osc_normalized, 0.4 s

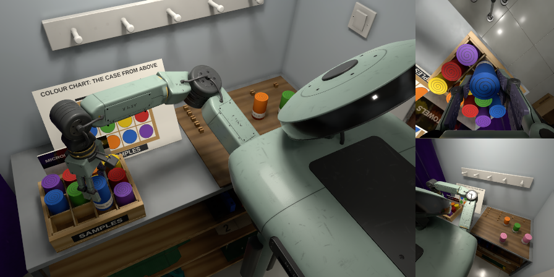R 471 418 953, -2 -1 -100, -72 69 0, 49. Base. Camera -128 406 1709, 60 -32 -73, -45 -89 2

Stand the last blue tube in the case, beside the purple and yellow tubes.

[0.000, 0.000, -0.263, -0.008, 0.002, 0.001, 0.31, 0.000, 0.000, 0.000]
